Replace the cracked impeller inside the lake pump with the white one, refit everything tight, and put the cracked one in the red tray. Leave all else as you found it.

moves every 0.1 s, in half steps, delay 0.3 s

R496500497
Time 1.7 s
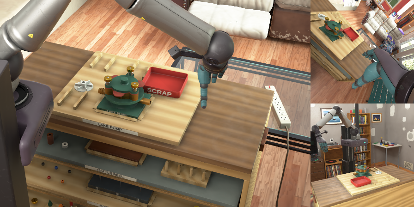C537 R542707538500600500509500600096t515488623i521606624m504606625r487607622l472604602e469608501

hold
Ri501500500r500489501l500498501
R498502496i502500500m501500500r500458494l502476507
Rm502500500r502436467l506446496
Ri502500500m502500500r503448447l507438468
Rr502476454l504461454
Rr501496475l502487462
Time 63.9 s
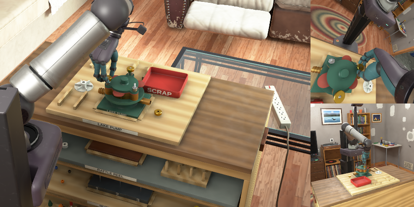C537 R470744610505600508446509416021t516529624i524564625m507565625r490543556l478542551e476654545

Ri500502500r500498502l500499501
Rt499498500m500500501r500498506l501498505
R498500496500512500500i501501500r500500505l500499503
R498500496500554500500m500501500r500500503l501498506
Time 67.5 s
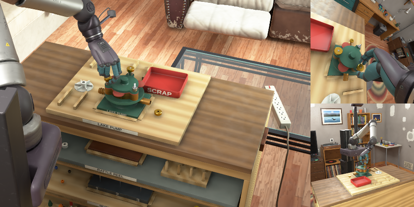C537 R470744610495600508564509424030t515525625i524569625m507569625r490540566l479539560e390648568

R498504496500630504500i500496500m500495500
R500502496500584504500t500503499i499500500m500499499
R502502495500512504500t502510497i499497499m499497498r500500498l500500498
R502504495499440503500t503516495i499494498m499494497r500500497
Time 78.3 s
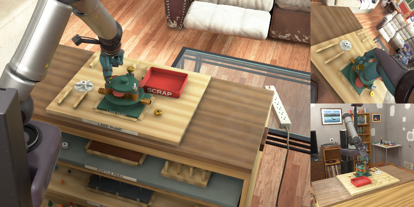C537 R469744610502599490487510599019t515530624i523563624m506564625r490543556l478542551e453627524

R500500496501344502500t497516495i499496499
R500500496501344502500
R500500496498344501500
R500500496498344501500
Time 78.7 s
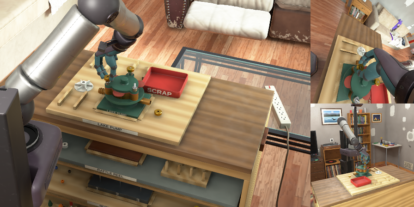C537 R470744610508600495419510557019t516530624i523563624m506564625r490543556l478542551e472639523

R500500496497344499500
R498500496499344498500
R498500496499362498500t498508498i500497499m500495498
R498500496497400499500t500501500i500499500m500499500
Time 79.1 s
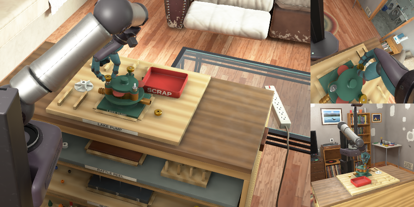C537 R470744610509600503404509474019t515531624i523564625m506565626r490543556l478542551e479651534

R498500496497442499500t500498500i500502500m500502500
Rt500496500i500504500m500504500
hold
hold
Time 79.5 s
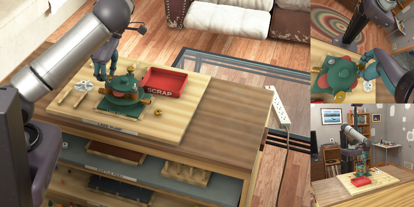C537 R470744610504600509445509417021t515529624i524564625m506566626r490543556l478542551e477655544

Rt500498500r500499502l500499501
Rr500499504l500499503
R498500496499504498500i500501500r500497505l500499503
R498500496499544498500r500499506l501498506
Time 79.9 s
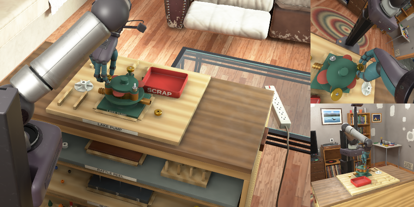C537 R470744610504600508451509414028t515526624i524568625m506570626r490543556l478542551e477655546

R496500497500592500500l500500503e520520495
R499500498502632499500r500500504l500500503
R499500498503650501500l500500502
R497500499501658502500r500500502l500500502
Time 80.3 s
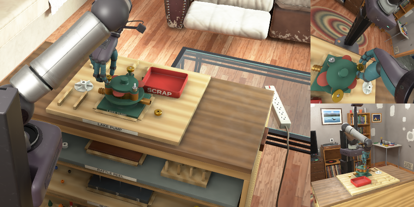C537 R470744610506600507441509420030t515525624i524569625m506570626r490540562l479539556e477655546

R498500501501660502500
R498500501501660502500r500500501l501500501
R500498500503658501500
R499498498503658501500
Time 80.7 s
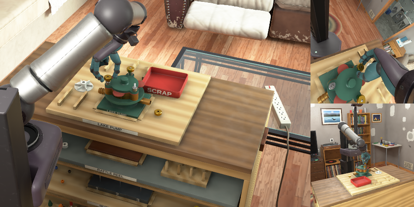C537 R470744610510600501401510489030t515525624i524569625m506570626r490541565l478540559e479651535

R501498497503658501500
R501500497502652499500
R503500496502644499500
R503500496502628499500
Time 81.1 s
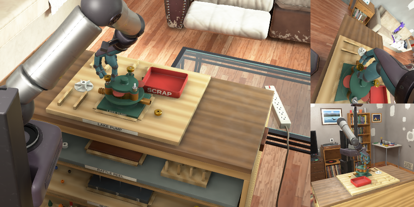C537 R470744610507600493429510570030t515525624i524569625m506570626r490540566l479540559e473640524

R502498495502606499500
R502498495502586499500e398476573
R502498495502574499500
R503498496502570499500e397496580
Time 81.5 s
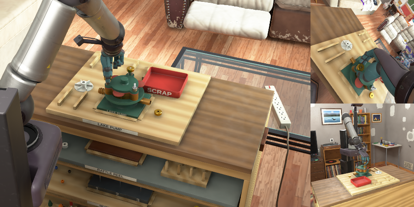C537 R470745610500599489500511599030t515525624i524569625m506570626r490540566l479540559e456628524

R501498497502570499500e389504586
R501498497501570497500e386512585
R500500496499570498500
R502500495499568498500e392528585
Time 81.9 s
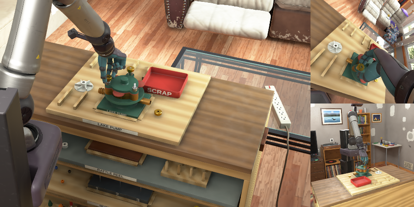C537 R470745610495599491542510590030t515525624i524569625m506570626r490540566l479540559e439623531

R503500496499576498500e392536585
R503498496499590498500
R503500496499604498500t500501500m500497499
R501498497501622497500t500504500i500497500m500494499
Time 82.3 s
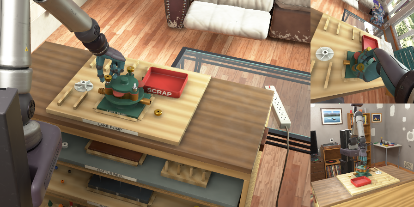C537 R470745610492599493573510568030t515525624i524569625m506570626r490540566l479540559e421623540

R500498496501636497500i500497501
R498500496499616498500t500504500m500496500
R496500497499572498500t500499500i500496500
R499502498499498498500t501504499i500499499
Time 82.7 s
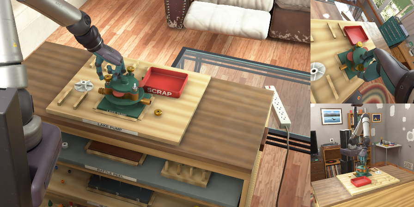C537 R470744610490599499598510515026t515526624i524568625m506566625r490540566l479540559e403630551

R501502497500428500500t502510498i499496499m500496498r500500498l500500498
R501502497500386500500t502512497i499496499m500495498r500500497
R501500497500372500500t500511497i499495499m500494498l500500497
R500500500500378500500i500494498r500500497
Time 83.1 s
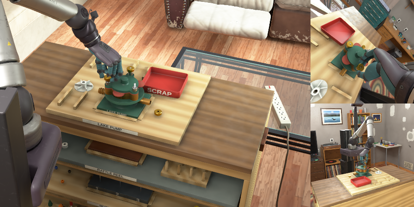C537 R470744610491600502597509478023t514527624i524565625m506565625r490540566l479540559e393638559

R500500500500396500500t499512497i499493498m500494498r500500497l501500498
R499500498502412499500t499514496i499493498m500493498l501501498e619480466
R499500498503424501500t500516495i499493498r500500497l501501498
R499500498503430501500l500500498e614498473
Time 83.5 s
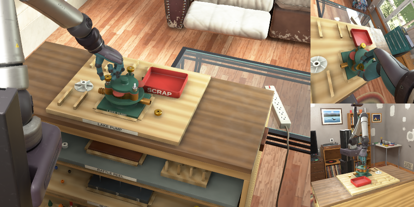C537 R470744610492600495587510548020t516529624i524565625m506563625r490540562l479540556e407627548

R499500498501432502500t500513497i499494499m500494498r500500497l500500498
R499500498500430500500t500511497i499495499m500495498l500500498e615514472
R501500497500430500500t500510497r499501498e615520472
R500500496501430502500t500511497i500496499l500501498e608526475
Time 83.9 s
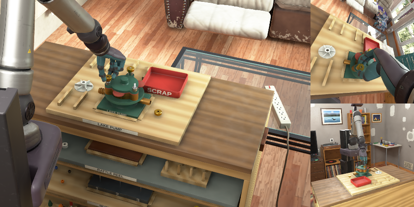C537 R470744610495600492558510581020t515529624i524564625m506563625r491540559l479540554e425623538

R500500496501426502500t500512497i500495499
R498500496504408503500t500514496m500494498r500501499
R498498496503390501500t500513497m500495499e634564478
R498498496504372503500t500514496i499495498m500494498r500502499l500501500
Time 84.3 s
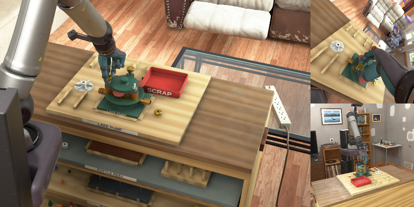C537 R470744610498599490524510597020t515529624i524564625m506563625r490541557l479541552e443624529

R498498496503358501500t501516496i499494498
R500498496501350502500m500492497
R500498496501346502500t502516495m500493497
R499500494500344500500
